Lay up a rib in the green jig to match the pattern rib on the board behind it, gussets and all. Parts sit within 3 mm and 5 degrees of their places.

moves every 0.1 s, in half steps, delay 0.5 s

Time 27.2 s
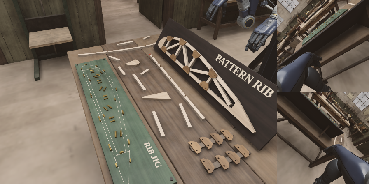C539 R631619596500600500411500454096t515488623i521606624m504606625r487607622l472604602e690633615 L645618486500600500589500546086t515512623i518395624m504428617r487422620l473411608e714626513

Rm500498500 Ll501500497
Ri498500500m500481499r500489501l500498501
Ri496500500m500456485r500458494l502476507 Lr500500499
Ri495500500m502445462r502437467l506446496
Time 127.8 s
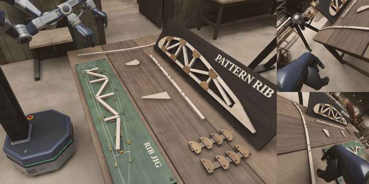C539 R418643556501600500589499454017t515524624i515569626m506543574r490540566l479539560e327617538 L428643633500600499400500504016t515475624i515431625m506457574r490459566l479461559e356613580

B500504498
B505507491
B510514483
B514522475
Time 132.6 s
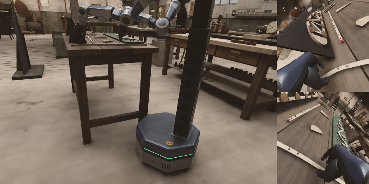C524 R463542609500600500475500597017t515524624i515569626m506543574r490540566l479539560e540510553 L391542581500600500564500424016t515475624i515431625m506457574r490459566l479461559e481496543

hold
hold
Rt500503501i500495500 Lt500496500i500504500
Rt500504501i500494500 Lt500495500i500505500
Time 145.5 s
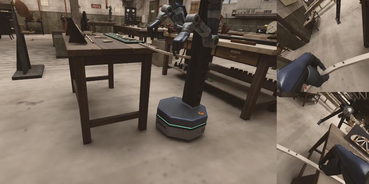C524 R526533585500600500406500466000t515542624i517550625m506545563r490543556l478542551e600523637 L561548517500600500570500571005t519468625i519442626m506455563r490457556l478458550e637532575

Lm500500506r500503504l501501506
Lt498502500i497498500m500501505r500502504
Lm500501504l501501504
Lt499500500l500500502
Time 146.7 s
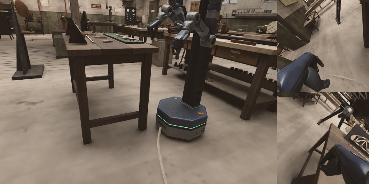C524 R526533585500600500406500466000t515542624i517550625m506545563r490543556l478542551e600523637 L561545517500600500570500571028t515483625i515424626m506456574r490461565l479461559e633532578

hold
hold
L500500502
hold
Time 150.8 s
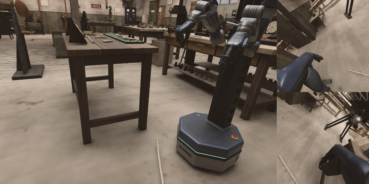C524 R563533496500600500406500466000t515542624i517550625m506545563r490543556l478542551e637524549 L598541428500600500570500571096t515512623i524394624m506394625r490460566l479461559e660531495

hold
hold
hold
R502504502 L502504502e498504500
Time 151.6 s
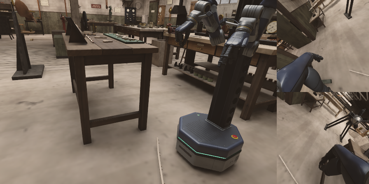C524 R562533496500600500406500466000t515542624i517550625m506545563r490543556l478542551e637523549 L598541428500600500570500571096t515512623i524394624m506394625r490460566l479461559e660531495

R502534502e500536498 L502534502e496536502
R502540502e500540500 L502540502e500540500
R500546502e498544504 L502546502e508542496
R500552502e498546510 L502552502e518544491
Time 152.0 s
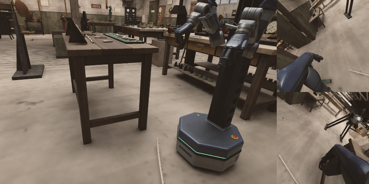C524 R562536496500600500406500466000t515542624i517550625m506545563r490543556l478542551e637526549 L598544428500600500570500571096t515512623i524394624m506394625r490460566l479461559e660533495

R502548502e498544506 L502548502e512544494
R502540500e500542498 L502540502e498542500
R500540502e500542498 L500540502e496542502
R500542502e500542498 L500540502e498542500
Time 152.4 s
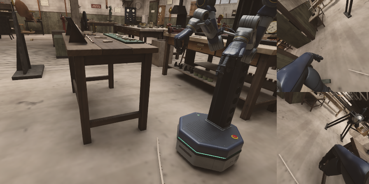C524 R562544496500600500406500466000t515542624i517550625m506545563r490543556l478542551e637533549 L598552428500600500570500571096t515512623i524394624m506394625r490460566l479461559e660540495

R502540502e500542498 L502540502e498542500
R502540502e500542498 L502540502e498542502
R502542502e500542500 L502542502e498542502
R500542502e500542500 L502542502e500542500
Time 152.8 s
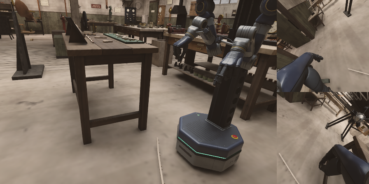C524 R563553496500600500406500466000t515542624i517550625m506545563r490543556l478542551e636543550 L598561428500600500570500571096t515512623i524394624m506394625r490460566l479461559e662550494

R500540502e500540498 L500540502e498542500
R500542502e500542500 L500542502e500542500
R502540502e500542500 L502540502e498542502
R502538500e500540498 L502538502e494542502
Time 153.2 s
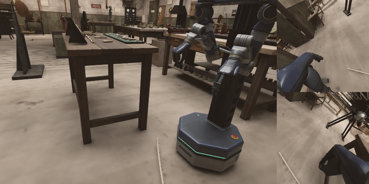C524 R563564496500600500406500466000t515542624i517550625m506545563r490543556l478542551e636552550 L598572428500600500570500571096t515512623i524394624m506394625r490460566l479461559e662559494

R500540500e500540498 L500540500e498542500
R500542502e500540500 L500542502e500542500
R502540502e500542500 L502540502e498540502
R502538502e500540498 L502538502e496540502
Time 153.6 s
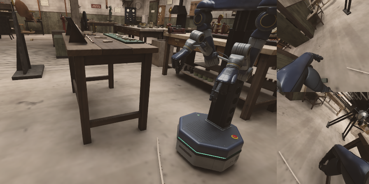C524 R562573496500600500406500466000t515542624i517550625m506545563r490543556l478542551e636562550 L598581428500600500570500571096t515512623i524394624m506394625r490460566l479461559e662569494

R500542502e500542500 L502540502e502542498
R500542502e500542500 L500540502e500542500
R502538502e500540498 L500538500e496540502
R502536502e500538498 L502538500e496540502
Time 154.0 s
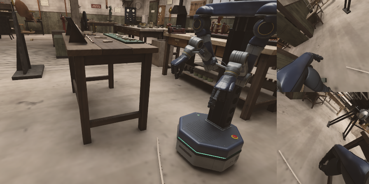C524 R562581496500600500406500466000t515542624i517550625m506545563r490543556l478542551e636571550 L598589428500600500570500571096t515512623i524394624m506394625r490460566l479461559e662578494

R500540500e500540500 L502542502e502540500
R500540500e500540500 L500540502e500540500
R500538502e500540498 L500536502e496540502
R502538502e500540500 L502538502e498540502
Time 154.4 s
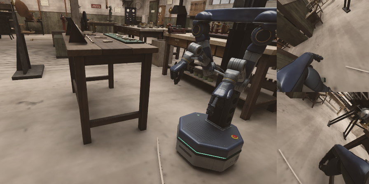C524 R562591496500600500406500466000t515542624i517550625m506545563r490543556l478542551e636580550 L598599428500600500570500571096t515512623i524394624m506394625r490460566l479461559e662587494

R502540502e500540502 L502540502e502540500
R502538502e500540498 L500538502e498540500
R500540502e500542498 L500540502e498542500
R500540500e500542498 L502540500e496542502
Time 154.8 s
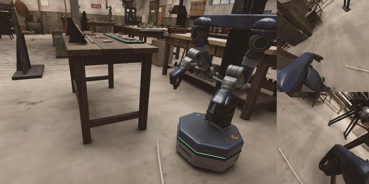C524 R562600496500600500406500466000t515542624i517550625m506545563r490543556l478542551e636589550 L598608428500600500570500571096t515512623i524394624m506394625r490460566l479461559e662595494

R500542500e500542500 L502540500e498542500
R502542502e500542500 L500540502e498542500
R502542502e500542500 L500542502e500542500
R500540502e500540498 L500540502e500542500
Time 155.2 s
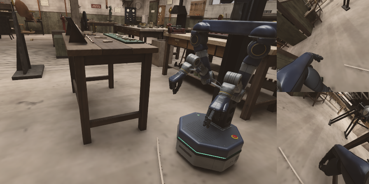C524 R563609496500600500406500466000t515542624i517550625m506545563r490543556l478542551e636597550 L598617428500600500570500571096t515512623i524394624m506394625r490460566l479461559e662604494

R500540500e500540498 L502540502e500540500
R500540500e500540500 L502540500e500540500
R500538502e500540498 L500538500e496540502
R500532502e502538494 L500532502e486538507
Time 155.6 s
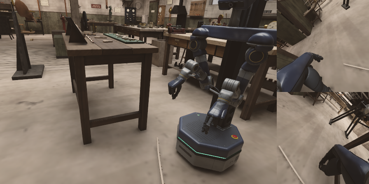C524 R563617496500600500406500466000t515542624i517550625m506545563r490543556l478542551e636607550 L598625428500600500570500571096t515512623i524394624m506394625r490460566l479461559e662614494

R502524502e502534488 L500524502e480536509
R502518500e502524492 L502518500e486526505
R502514500e500514498 L502512500e496514502
hold
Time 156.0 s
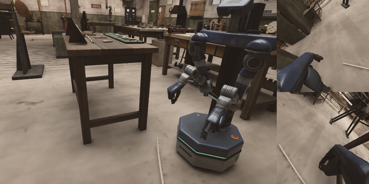C524 R562626496500600500406500466000t515542624i517550625m506545563r490543556l478542551e636616550 L598634428500600500570500571096t515512623i524394624m506394625r490460566l479461559e662623494

L500502502
hold
hold
hold
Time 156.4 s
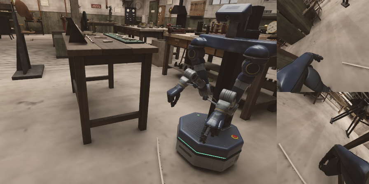C524 R562632496500600500406500466000t515542624i517550625m506545563r490543556l478542551e637623548 L598640428500600500570500571096t515512623i524394624m506394625r490460566l479461559e659630495

R500502502
R500508502e500508500 L500506500e498508500
R500516500e500518498 L500518500e498518502
R500528500e500530498 L502528502e498530502
R500538502e500538500 L500536502e500538500
R502546502e498544506 L502546500e510544494
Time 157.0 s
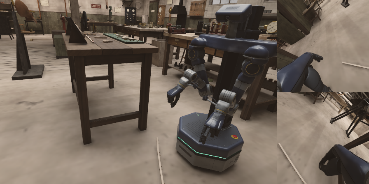C524 R563633496500600500406500466000t515542624i517550625m506545563r490543556l478542551e637623548 L598641428500600500570500571096t515512623i524394624m506394625r490460566l479461559e660631495

R502550500e498546510 L502552500e518544493
R502546500e500544506 L500546502e510542496
R500540502e500540500 L500540502e500540500
R500538502e500540498 L500538502e500540500
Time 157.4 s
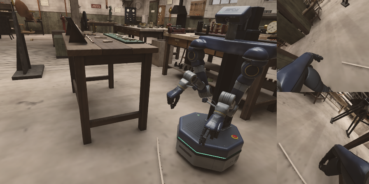C524 R562636496500600500406500466000t515542624i517550625m506545563r490543556l478542551e637627549 L598645428500600500570500571096t515512623i524394624m506394625r490460566l479461559e660634495

R500540502e500540500 L502540500e502542498
R500540500e500540498 L502538500e498540502
R500540500e500540500 L500540502e498540502
R500538502e500540498 L500538502e498540502
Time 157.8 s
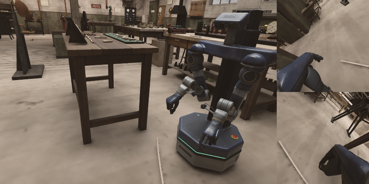C524 R563647496500600500406500466000t515542624i517550625m506545563r490543556l478542551e636637550 L598655428500600500570500571096t515512623i524394624m506394625r490460566l479461559e662644494

R500538502e500540500 L502538500e498542500
R500540500e500540500 L500540500e500542500
R502540500e500542500 L500540502e500540500
R502540502e500540500 L500538502e498540500
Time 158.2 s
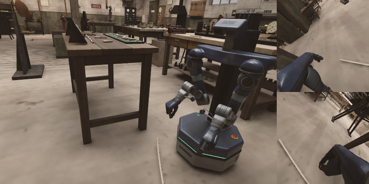C524 R563656496500600500406500466000t515542624i517550625m506545563r490543556l478542551e636645550 L598664428500600500570500571096t515512623i524394624m506394625r490460566l479461559e662652494

R500540502e500540500 L500540500e500540500
R500540500e500540500 L502540500e502540500
R500538500e500540498 L502538502e498540502
R500538500e500540498 L500538502e498540500
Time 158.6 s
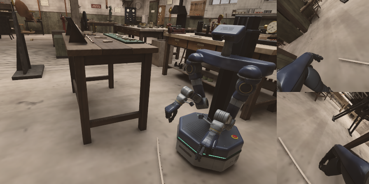C524 R562664496500600500406500466000t515542624i517550625m506545563r490543556l478542551e636654550 L598672428500600500570500571096t515512623i524394624m506394625r490460566l479461559e662661494

R500536502e500540498 L500536500e496540502
R500530502e502536492 L500530500e484538505
R500520500e502528488 L500520500e480530509
hold
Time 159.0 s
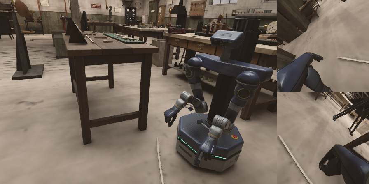C524 R563674496500600500406500466000t515542624i517550625m506545563r490543556l478542551e636663550 L598682428500600500570500571096t515512623i524394624m506394625r490460566l479461559e662670494

hold
hold
hold
hold
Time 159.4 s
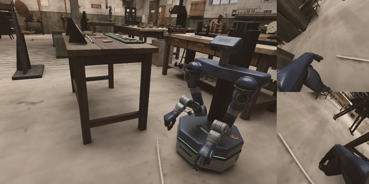C524 R562682497500600500406500466000t515542624i517550625m506545563r490543556l478542551e637672549 L598690428500600500570500571096t515512623i524394624m506394625r490460566l479461559e661679495

R497500514 L494506510500504500500t500495502i500503501m500503500
R493500532t502517493i503482492m500501499 L485516521500508500500t500491502i500505501m500505500
R486500555t502512496i502488495m500500502r499499502l500499501 L471530537500514500500t500492501
R481500575t501503499i500498499m500498507r499499504l501499503 L458544552500522500500t500494500i500508500m500508500
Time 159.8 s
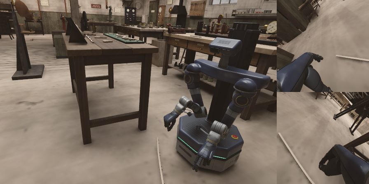C524 R562683496500600500406500466000t515542624i517550625m506545563r490543556l478542551e637673548 L598691428500600500570500571096t515512623i524394624m506394625r490460566l479461559e659680495

R474500593t500493500i498510500m500499508r500498508l501497506 L447554566500526500500t500496500i500505500m500505500
R472500599t500496500i499505500m500500506r500499505l501498507e436532604 L445558570500528500500t500496500i500508500m500508500
R477500585t500490500i498511500m500500506e419524621 L454552562500524502500t500495500
R481498569i499508500m500499504r500500502e409508629 L462540549500520502500t500496500i500505500m500505500
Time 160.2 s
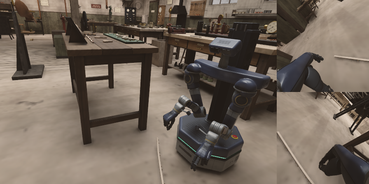C524 R561683501500600500406500466000t515541624i517550625m506545562r490543556l478542551e636674550 L596693431500600500573500568093t515506625i524399625m506398625r490460566l479461559e663681494

R484498559m500500502r500500502l500500501e417492623 L466534541500518502500t500495500i500505500m500505500
R481500569500500500500t500495500i499505500r500500502e443478620 L460540548502520500500t500495500i500505500m500505500
R477500589i500504500e477464621 L452552562500526500500i500505500m500505500
R476502595t501495500i500505500r500499501e508460610 L443560572500530502500t500490500i500505500m500511500
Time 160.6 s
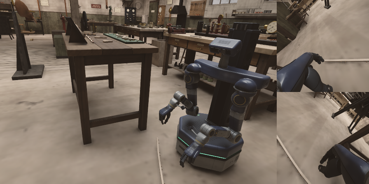C524 R556683521499600500406499466000t515537624i516556625m506544571r490541563l479539558e626680567 L584705445500600500585500553079t515500625i524407625m506406625r490460566l479461559e674682486

R481502583500498498500t500496500e525462583 L439562576500530502500t500496500i500505500m500505500
R486500563i500503500r500499501e526472553 L439562574500530500500t500490500i500511500m500510500
R488498542 L441562572500530500500t500497500i500505500m500505500
R493498522 L447566566500528502500t500490500i500505500m500505500
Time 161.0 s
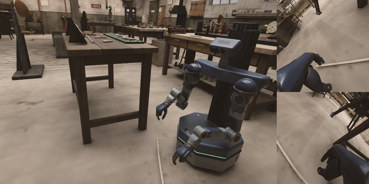C524 R552683535499600500406499465010t515529624i515564625m506544574r490541565l478539559e610679595 L576714456500600500592499539067t515494624i524413625m506412625r490460566l479461559e673682486

L456572554500522502500t500497500i500505500m500505500
R500500502 L468576539500516502500t500497500m500505500
L479574525500510502500t500496500i500505500m500505500
L490570512500506502500t500495499m500502499
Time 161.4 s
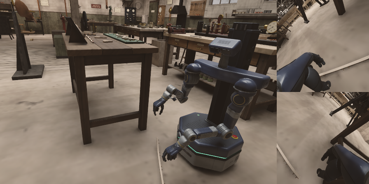C524 R548683551500600500406500465016t515525624i515568625m506544574r490540566l478539559e613671614 L565726470501600500598499520053t515488625i524420626m506420626r490460566l479461559e664681496

L496560504t500498500m500501500
L500544500t500496499i500503499m500503499
L500520500t499500500i500500499m500500501
Li500499500
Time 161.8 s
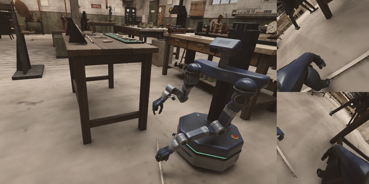C524 R547683554500600500406500465017t515525624i515569625m506544574r490540566l478539559e615670615 L554744483500600500600500502038t515481625i524428626m506428625r490460566l479461559e654679501

Lt500501500m500499500
hold
hold
hold
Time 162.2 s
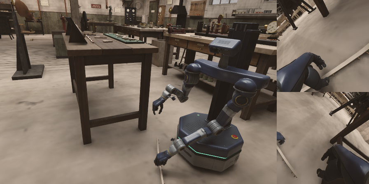C524 R547683554500600500406500465017t515525624i515569625m506544574r490540566l478539559e615670615 L553756484500600500600500500030t515476624i524431625m506431625r490460566l479461559e649678501

R500498498 L498500496
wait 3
L502510502
L502522502e488496506
L500524500
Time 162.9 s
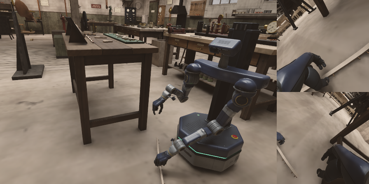C524 R547683554500600500406500465017t515525624i515569625m506544574r490540566l478539559e614671615 L553756484500600500600500500032t515477624i524429625m506430625r490460566l479461559e649678501

L500520500
L500518500
L500518500
hold
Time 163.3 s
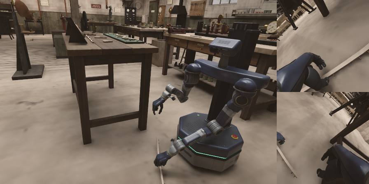C524 R547683553500600500406500465017t515525624i515569625m506544574r490540566l478539559e614671615 L553757484500600500600500500032t515477624i524429625m506430625r490460566l479461559e648677501

hold
hold
Lt500497500i500504500m500504500
Lt500496500i500505500
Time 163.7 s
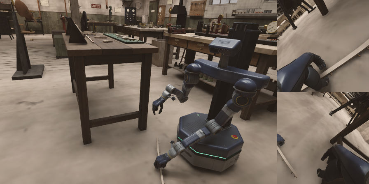C524 R547683553500600500406500465017t515525624i515569625m506544574r490540566l478539559e614671615 L553762484500600500600500500032t515477624i524429625m506430625r490460566l479461559e646677501

Li500505500m500504500
L500500500t500497500i500505500m500504500
Lt500497500i500505500m500504500
Li500505500m500504500
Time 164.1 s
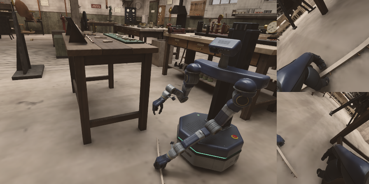C524 R547683553500600500406500465017t515525624i515569625m506544574r490540566l478539559e614671615 L553763484500600500600500500032t515477624i524429625m506430625r490460566l479461559e645676501

Lt500497500i500505500m500504500
Lt500497500i500505500m500504500
Lt500497500i500505500m500504500
Lt500497500i500506500m500505500
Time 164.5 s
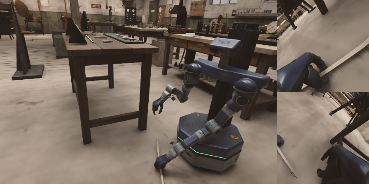C524 R547683553500600500406500465017t515525624i515569625m506544574r490540566l478539559e614671615 L553763484500600500600500500022t515472624i524436625m506436625r490460566l479461559e645676501

Lt500501500i500501499m500505500
Lt500495499i499503499m500502499
Lt501484495i498507497m500505497r500500498l500500498
Lt503473490i497512495m499509494r500500497
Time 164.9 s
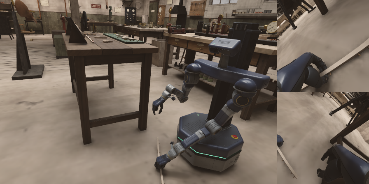C524 R547683553500600500406500465017t515525624i515569625m506544574r490540566l478539559e614671615 L553763484500600500600500500013t515469624i524442626m506441625r490460566l479461559e645676501

L500496500t503472489i497514495m499511494l501500497
L500486500i497514494m499512494r500500497
L500474500r500500497l501499498
L502464498i497515494r500500497l500500498
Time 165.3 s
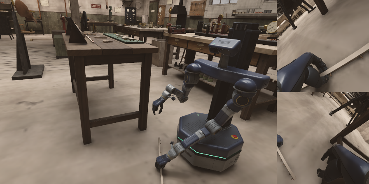C524 R547683553500600500406500465017t515525624i515569625m506544574r490540566l478539559e614671615 L553763484500600500600500500011t515470624i524444625m506443625r490460566l479461559e645676501

L502458496r500500497l500500498
L502452490
L505446484r500499497l500499498
L507440480
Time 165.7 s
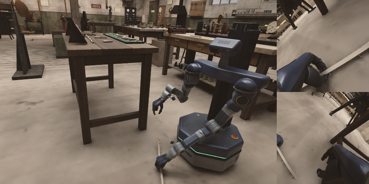C524 R547683553500600500406500465017t515525624i515569625m506544574r490540566l478539559e614671615 L553761484500600500600500500008t515467624i523444626m506443625r490460562l479461556e645677501

L507436476
L507436476r499499498l500499498
L509438474e504500502
L509438474
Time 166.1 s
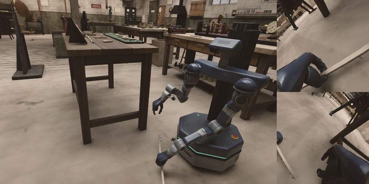C524 R547683553500600500406500465017t515525624i515569625m506544574r490540566l478539559e614671615 L554752482500600500600500500008t515467624i523444626m506443625r491460559l479460554e650678501

L507440478r500498499
L507452480
L505466486
L500482494
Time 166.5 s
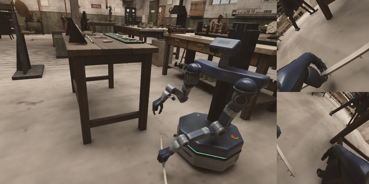C524 R547683553500600500406500465017t515525624i515569625m506544574r490540566l478539559e614671615 L555740478499600500600501500008t515467624i523444626m506443625r490459557l478459552e654679500

L500492498
hold
hold
hold
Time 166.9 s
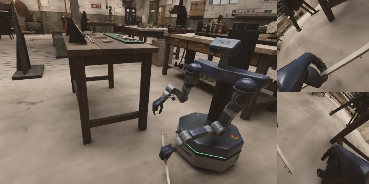C524 R547683553500600500406500465017t515525624i515569625m506544574r490540566l478539559e614671615 L557727473500600500600500500008t515467624i523444626m506443625r490457556l478458551e654679500

R502496498 L500496500
R502490498e500490502 L500490500e498490502
R500482500e500480502 L500482500e498480502
R500476500e502474502 L500476500e500474500
R502470500e500470500 L500472500e500472500
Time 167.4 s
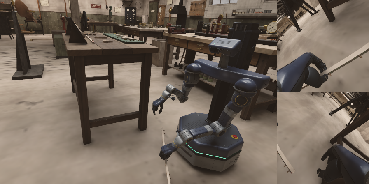C524 R547683553500600500406500465017t515525624i515569625m506544574r490540566l478539559e614671615 L557726472500600500600500500008t515467624i523444626m506443625r490457556l478458551e654679500

R502464500e500464500 L502466500e500466500
R500458500e500460500 L502458500e500460500
R500454500e498458498 L500452500e498458500
R502448500e494462494 L500448500e498458500
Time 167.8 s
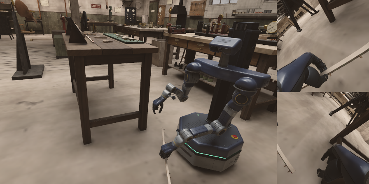C524 R547681553500600500406500465017t515525624i515569625m506544574r490540566l479539559e614669615 L557724472500600500600500500008t515467624i523444626m506443625r490457556l478458551e653677500

R502448500e494464492 L500448500e498458502
R500454500e498460498 L500454500e498458500
R500456500e500458500 L500456500e498458500
R500458500e500458500 L502458498e500458500
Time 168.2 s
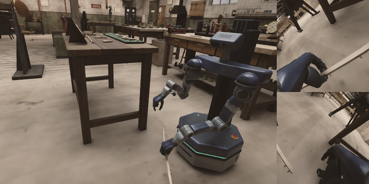C524 R547672553500600500406500465017t515525624i515569625m506544574r490540566l478539559e614661615 L557715472500600500600500500008t515467624i523444626m506443625r490457556l478458551e653669500

R502458500e500458500 L502458500e500458500
R502458500e500458500 L500458500e500458500
R500456500e500460498 L500456500e498458500
R500458500e500458500 L500458500e498458500
